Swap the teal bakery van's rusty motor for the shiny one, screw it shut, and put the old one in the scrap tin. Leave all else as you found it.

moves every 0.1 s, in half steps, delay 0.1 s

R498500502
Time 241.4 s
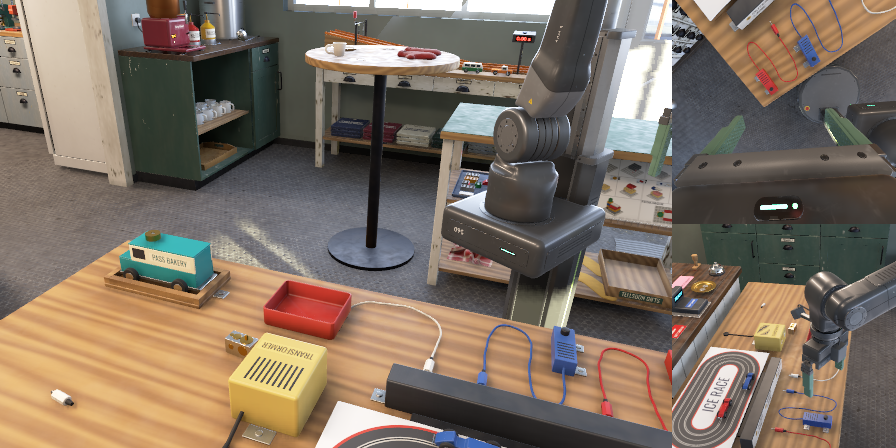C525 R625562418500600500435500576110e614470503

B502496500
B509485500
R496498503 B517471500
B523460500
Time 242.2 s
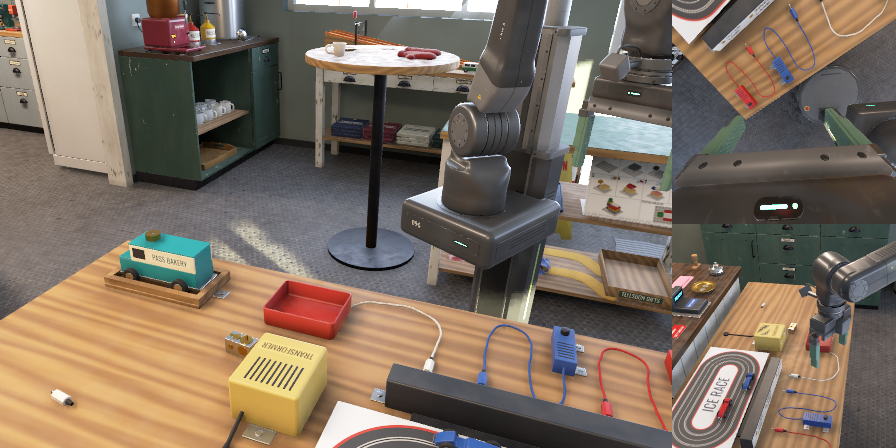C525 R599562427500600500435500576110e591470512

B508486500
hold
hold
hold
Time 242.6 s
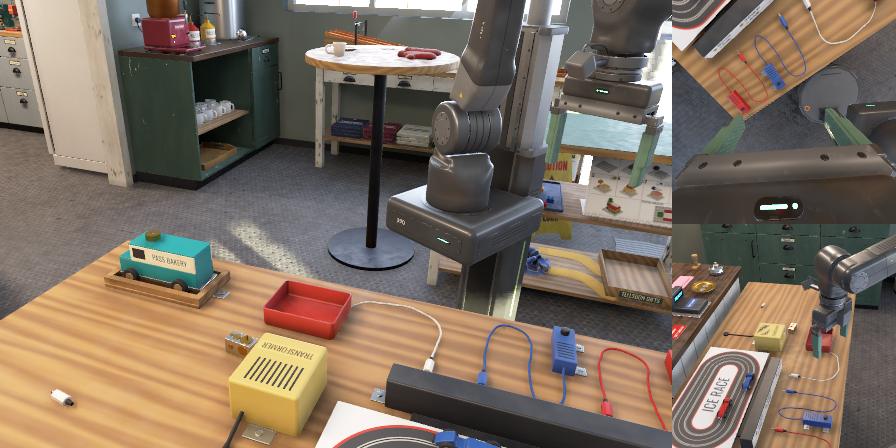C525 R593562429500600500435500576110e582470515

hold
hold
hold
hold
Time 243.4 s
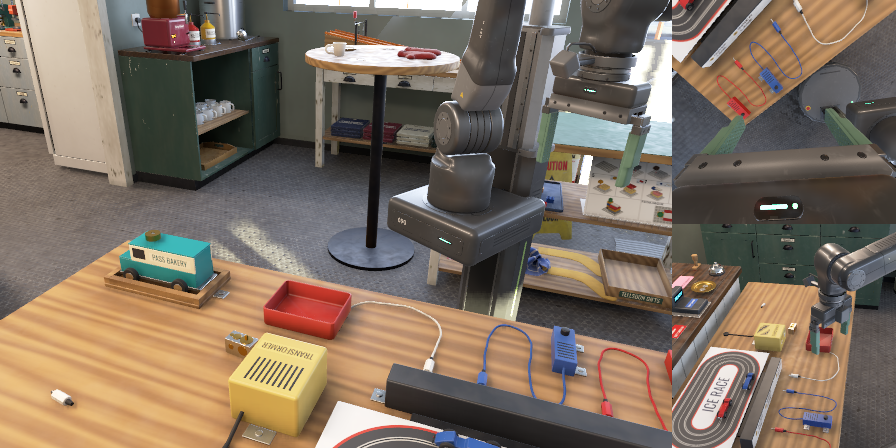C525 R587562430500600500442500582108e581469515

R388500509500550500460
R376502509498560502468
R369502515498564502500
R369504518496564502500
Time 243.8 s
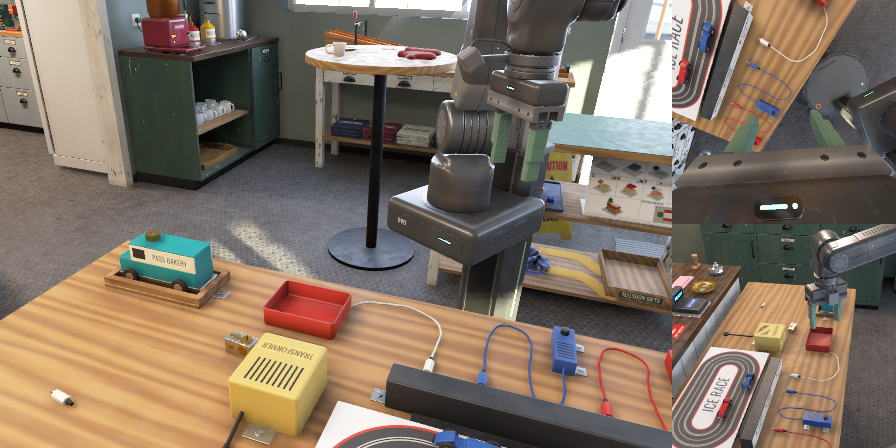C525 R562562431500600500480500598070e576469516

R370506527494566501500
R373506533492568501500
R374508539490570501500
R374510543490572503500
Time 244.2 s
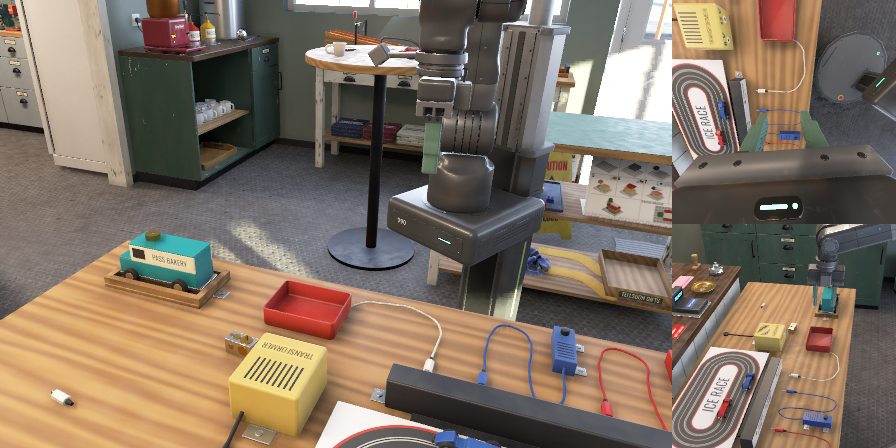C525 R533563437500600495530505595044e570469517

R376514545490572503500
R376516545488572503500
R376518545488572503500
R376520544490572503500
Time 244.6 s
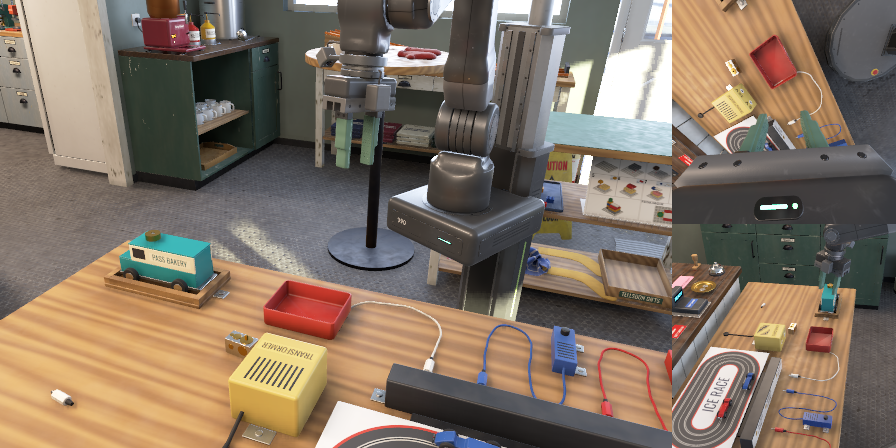C525 R506567447494599488576512564044e564469518

R376524542492570501500
R376528540494568497500
R377532538498566496500
R377534536501562494500
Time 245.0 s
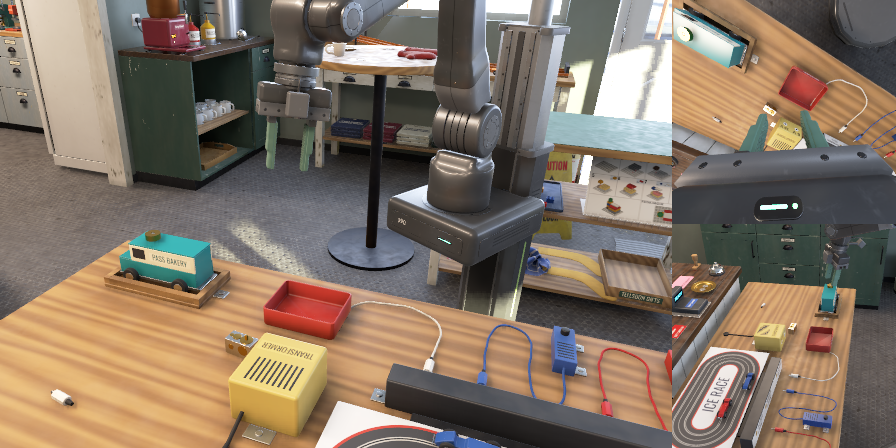C525 R479573456489599487598513517044e553472514

R379536536503560490500
R381538536505556489500
R383542534507552489500
R385544533509550489500
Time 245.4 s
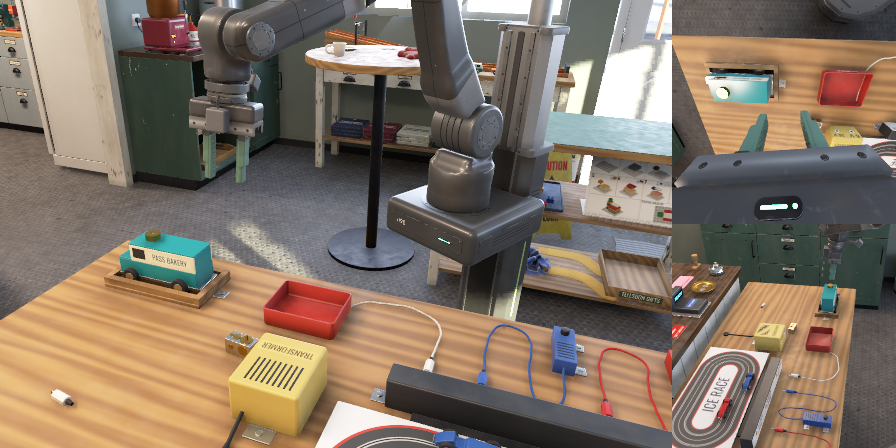C525 R452581464494600494596505473044e533481506

R389546533507546489500
R391548531505540493500
R404544527502532496500
R421538521502526500500
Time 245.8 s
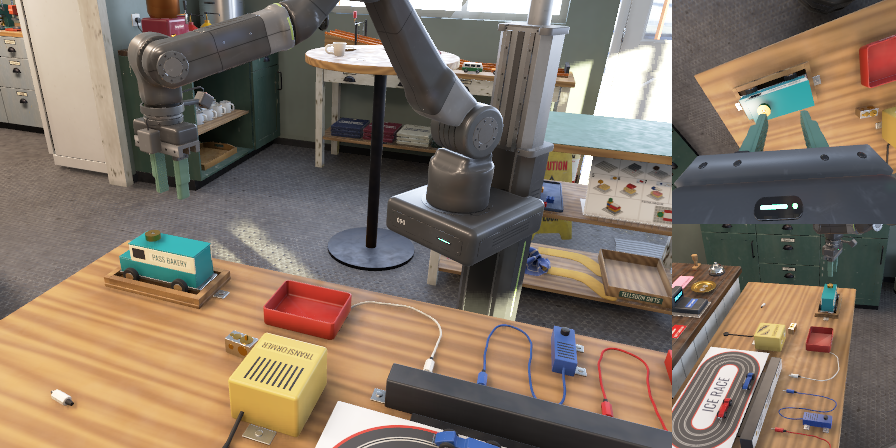C525 R427592471501600500582499443044e510497500

R442528515500520502500
R463518510500512504500
R483506506
hold
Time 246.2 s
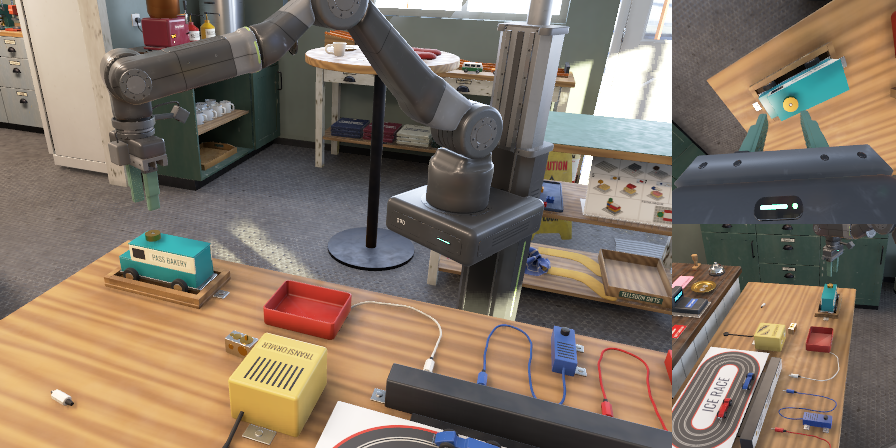C525 R415597474500600501574500433044e499508499

hold
R502498498500500500500
hold
hold
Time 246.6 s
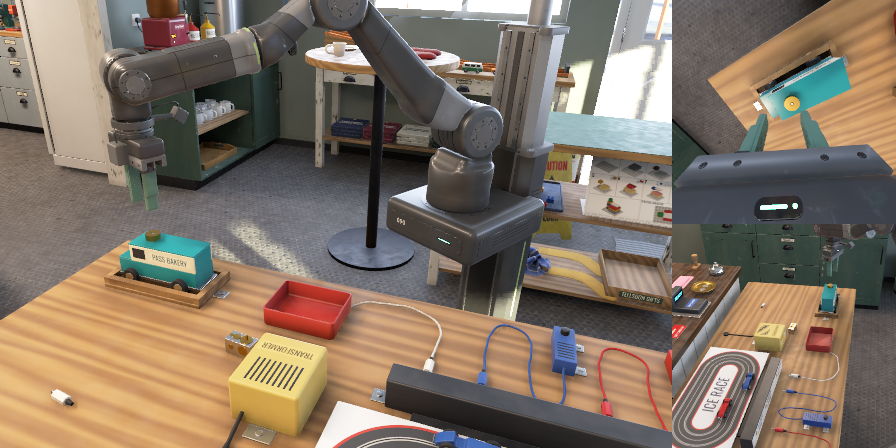C525 R414597474500600501574500433044e499509499

R504498500
hold
R508502497498506500500
R516510488498518500500
R518522486500518500500
R511538491
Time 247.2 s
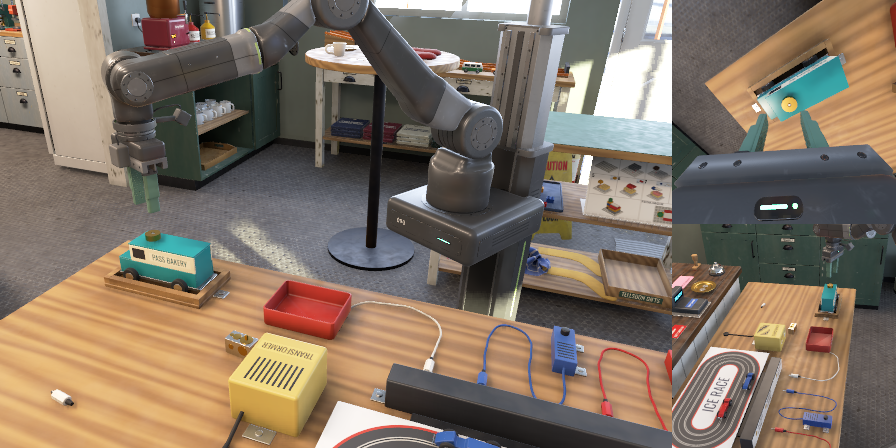C525 R416599473500600500569500428044e499508499

R504548498500502500500
R502548502
R504540502
R504530500
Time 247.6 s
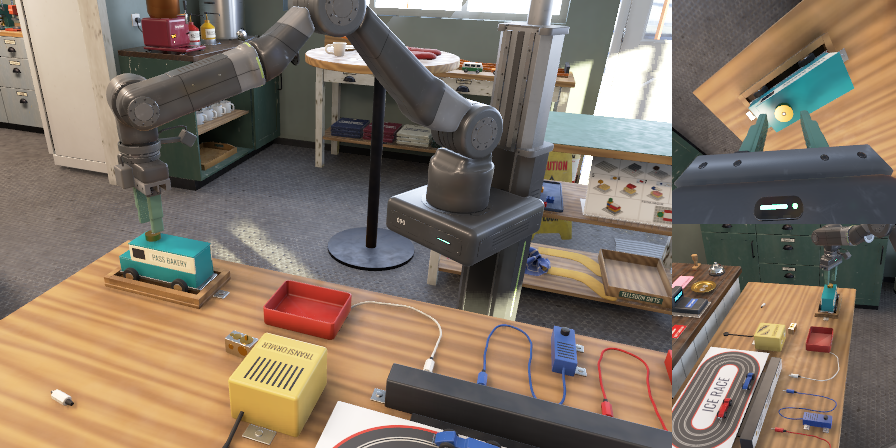C525 R417608471500600500567500425044e498511497

R502518500
R502508500
hold
hold
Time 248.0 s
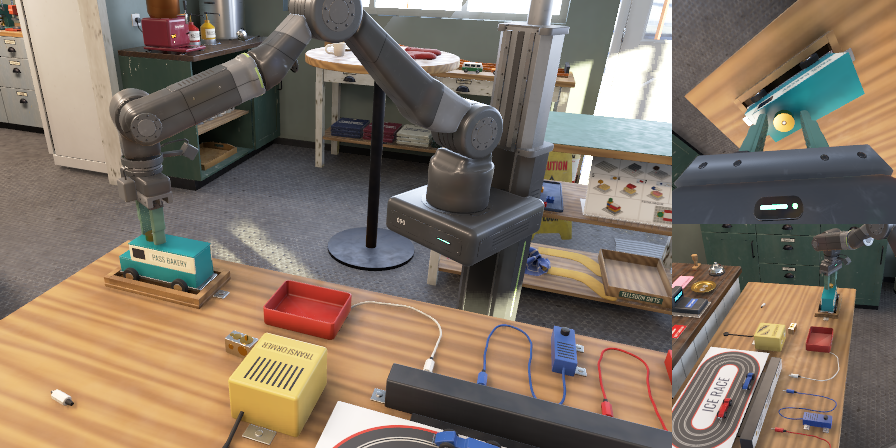C525 R417613471500600500567500425044e497513497

hold
hold
R504496500
hold
hold
hold
R502498500500500500466
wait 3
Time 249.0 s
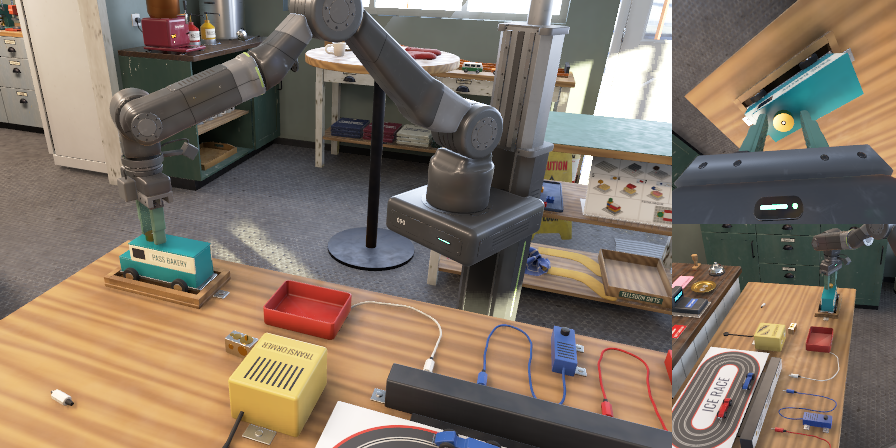C525 R417613471500600500567500425044e497513497

hold
hold
R504498500
hold
R502498500500476502500
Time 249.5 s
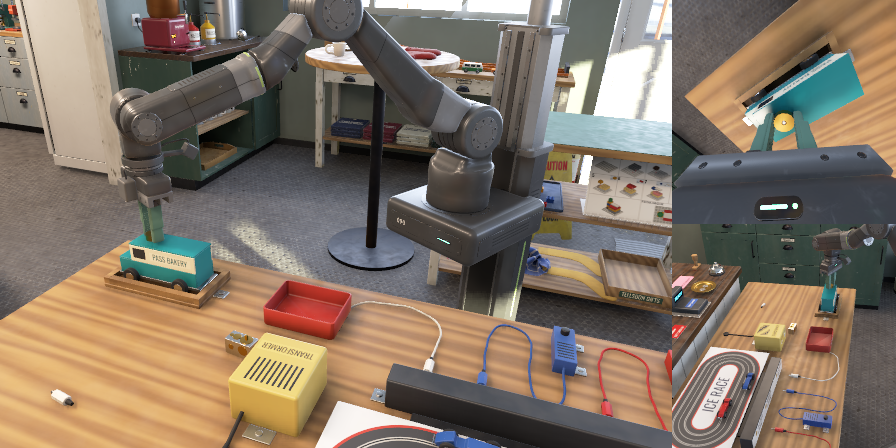C525 R418613472500600500567500426025e497513497

R502500500500432502500
R502500500500402500500
R502500500500392500500
R502500500500392500500
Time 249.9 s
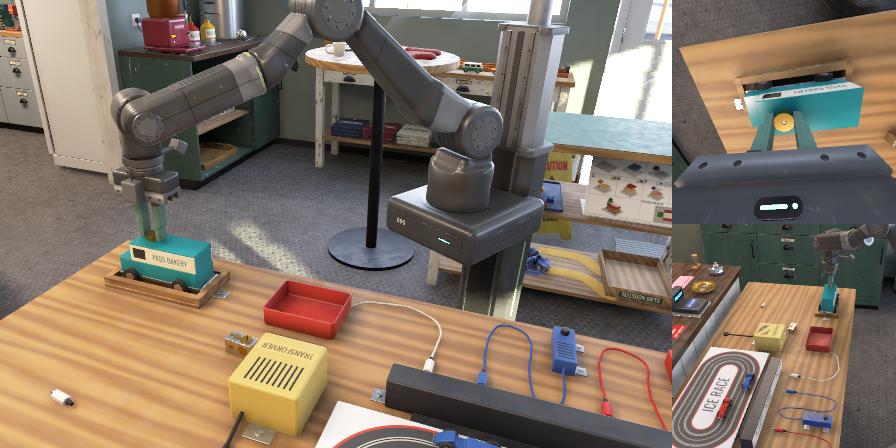C525 R417613472500600500596500471025e497513497

R504500498500392500500
R504500498500390500500
R504500500500390500500
R504500500500392500500
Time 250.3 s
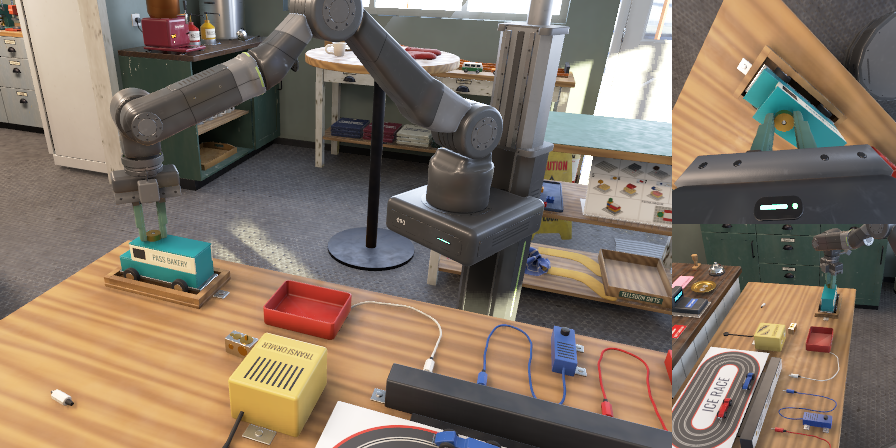C525 R417613471500600500586500552025e497513497

R504500500500392500500
R504500500500390500500
R506500501500390500500
R506500501500392500500
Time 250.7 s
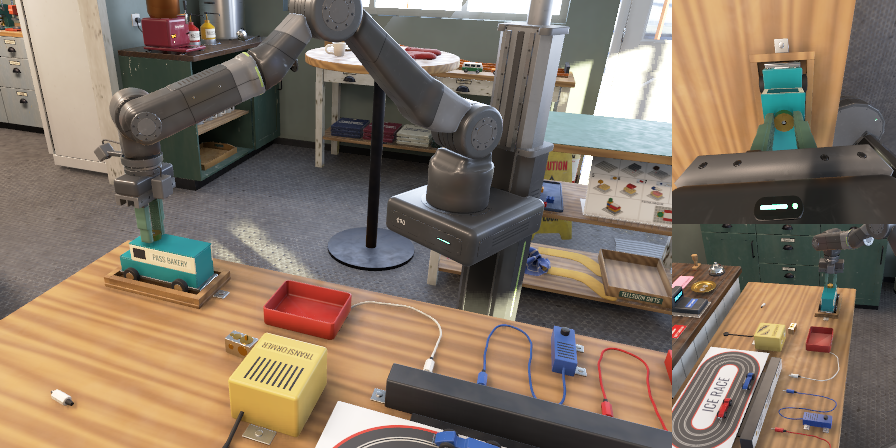C525 R417613471500600499519500598025e497513497

R506500501500392500500
R504500500502390500500
R504500500502390500500
R504500500502392500500
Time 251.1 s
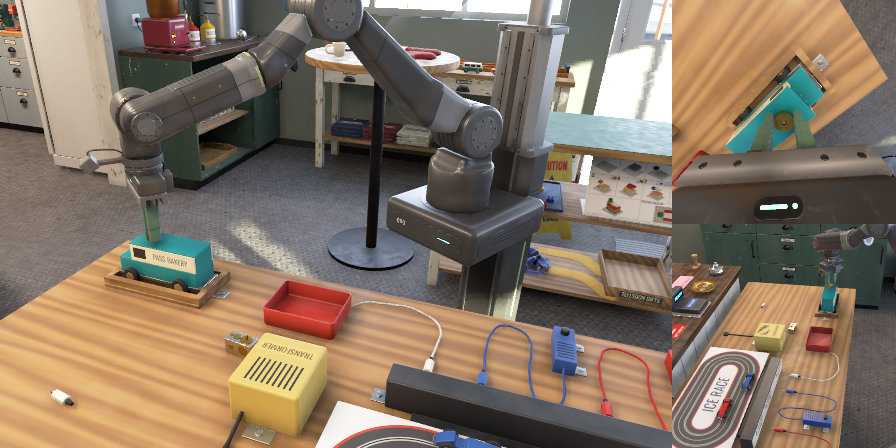C525 R417613471500600500440500580025e497513497

R504500502500392500500
R504500502500390500500
R504500500502390500500
R502500500502392500500
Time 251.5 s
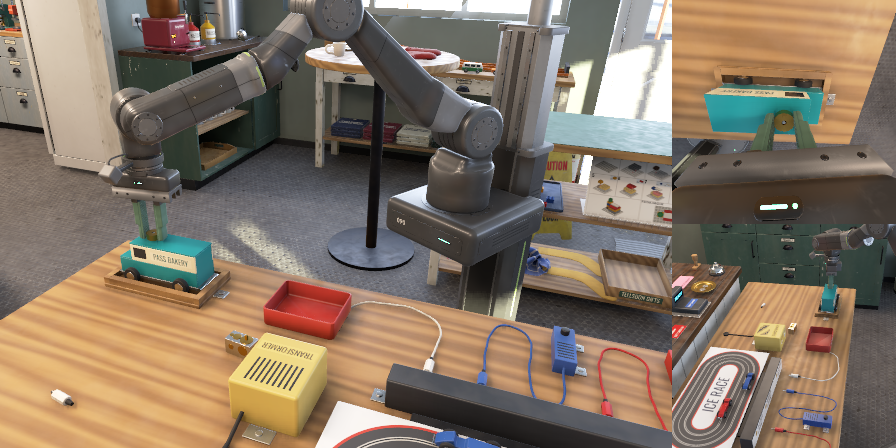C525 R417613471500600500400500510025e497513497

R502500500500392500500
R502500502500392500500
R502500502500392500500
R502500500500390500500
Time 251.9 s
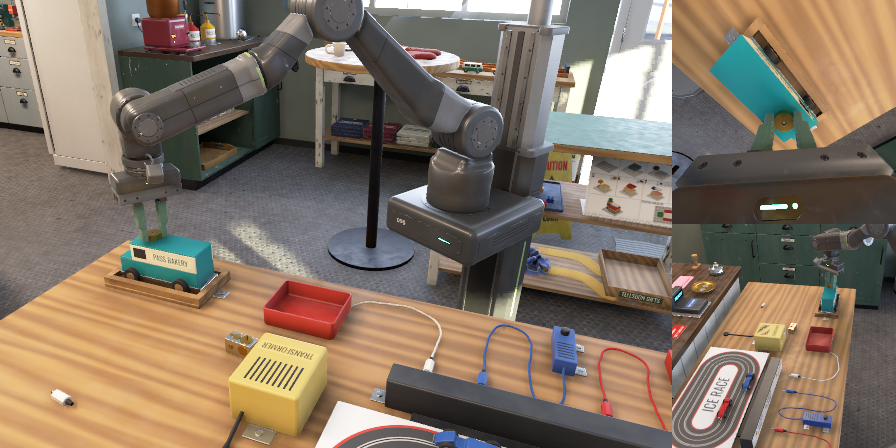C525 R418613471500600500425500434025e497513496

R502500500500390500500
R502500500500392500500
R500500500500392500500
R500500500500416500500
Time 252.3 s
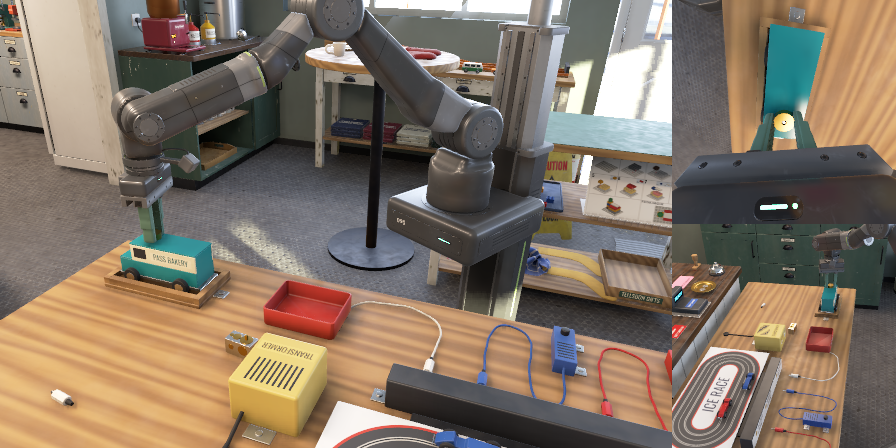C525 R418613472500600500499500400025e497513496

R500500500500460500500
hold
hold
R502498500500500500500
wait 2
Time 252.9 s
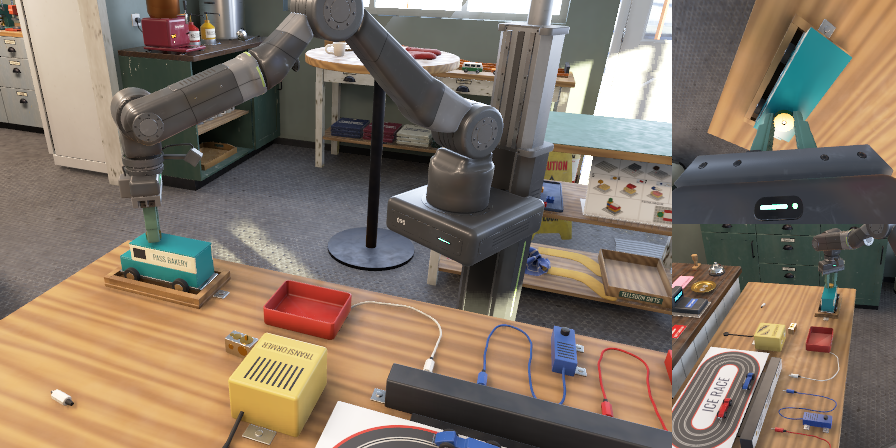C525 R418613472500600500527500404025e497513496

hold
R502498500500500500511
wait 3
R502498500500504500500
R502498500500538500500
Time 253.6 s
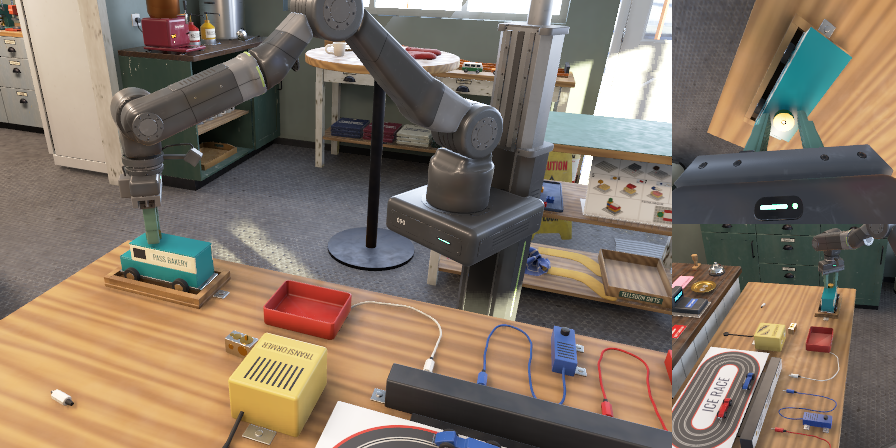C525 R418613471500600500527500404036e497513497

R502500500500582500500
R502500500500606500500
R502498500500610502500
R504496500500610502500
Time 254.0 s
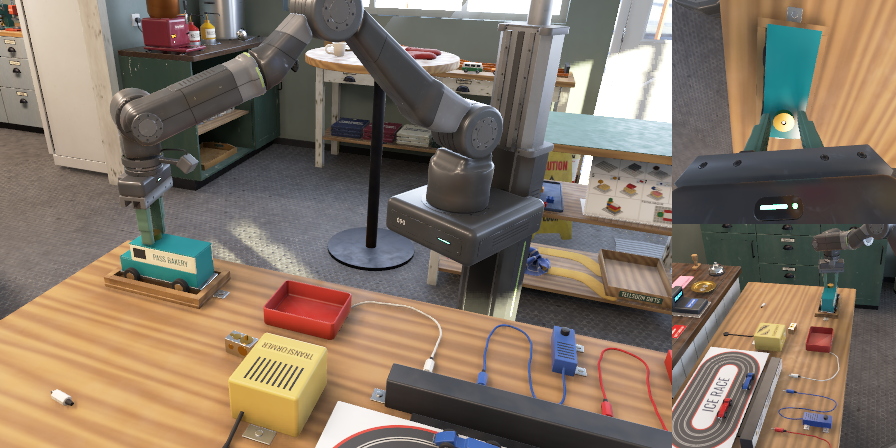C525 R417613471500600500476500403036e497513496

R504496500500610500500
R502498500500612500500
R502498500500612500500
R502498500500610500500
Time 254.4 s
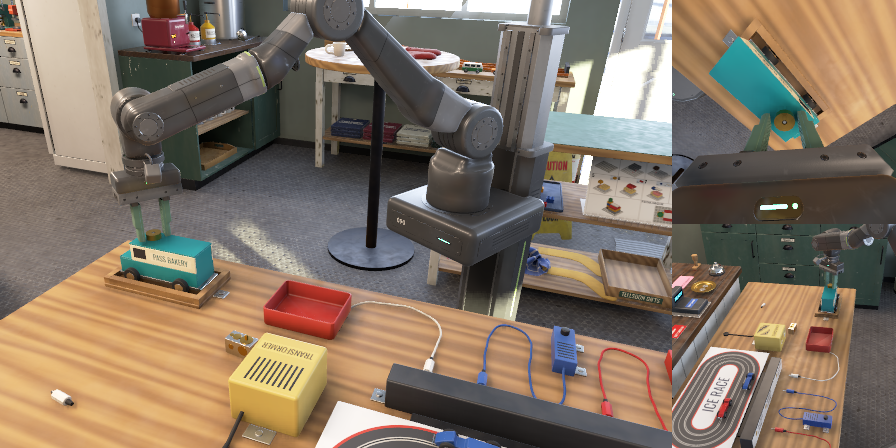C525 R418613471500600500411500454036e497513496

R502498500500610500500
R502498500500610500500
R502498500500610500500
R504498500500610500500
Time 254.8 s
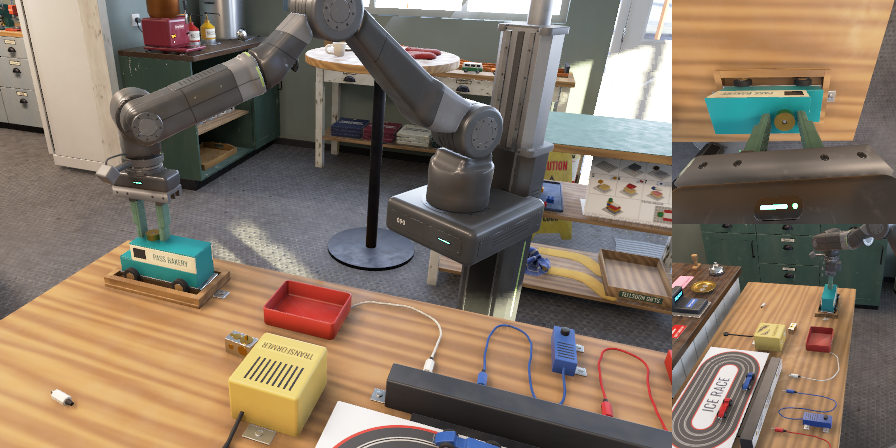C525 R418613471500600500407500536036e497513496

R504500500500610500500
R502498500500610500500
R502498500500612500500
R502498500500612500500
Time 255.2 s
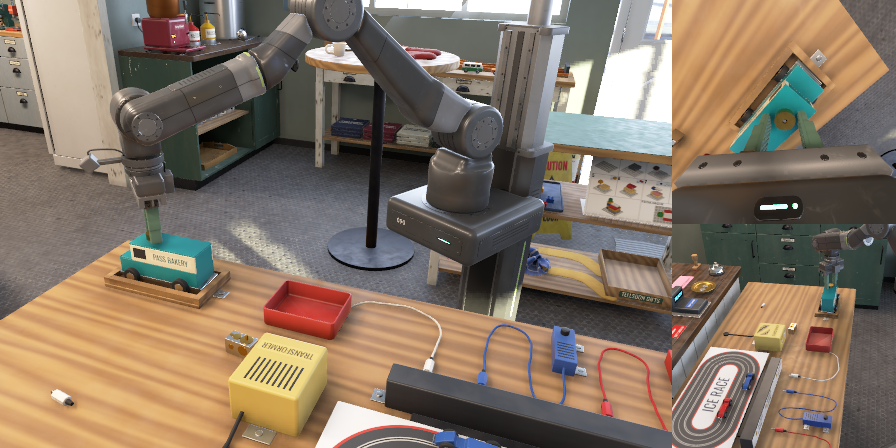C525 R418613471501600500465500594036e497513496

R502498500500610500500
R502498500500610500500
R502498500500610502500
R502498500500610502500
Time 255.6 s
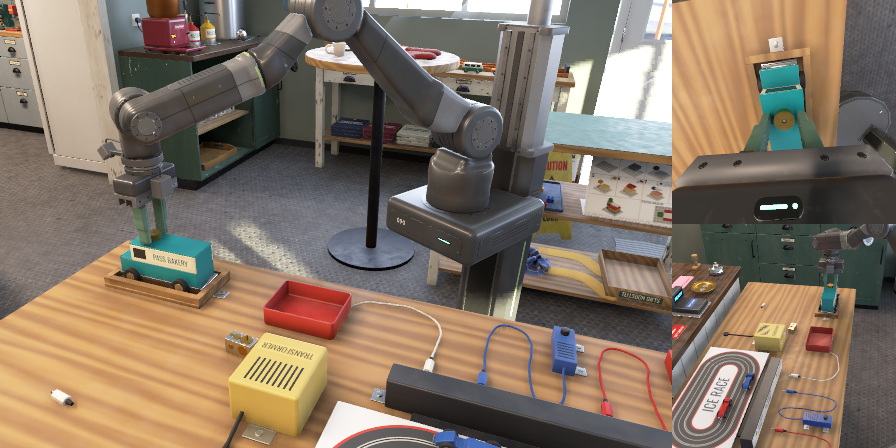C525 R418613471501600500547500588036e497513496

R502498500500610500500
R502498500500610500500
R502498500500610500500
R504498500500612502500
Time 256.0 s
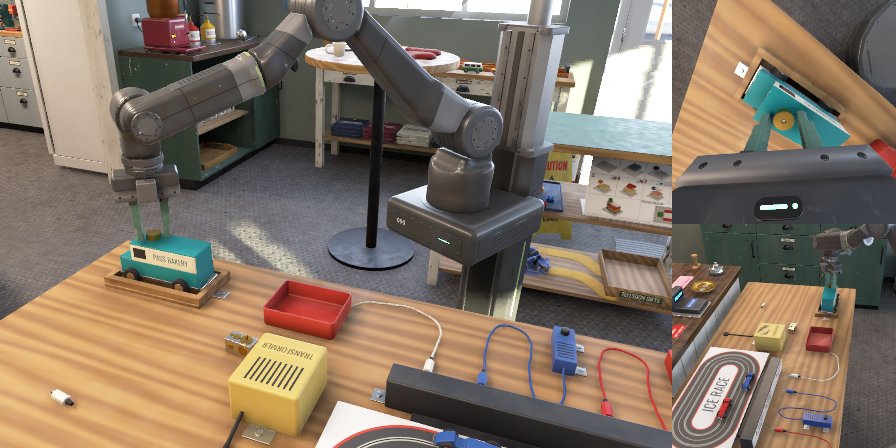C525 R418613471500600500597500524036e497513497

R502498502500608502500
R502498500500572500500
R502498500500528500500
hold
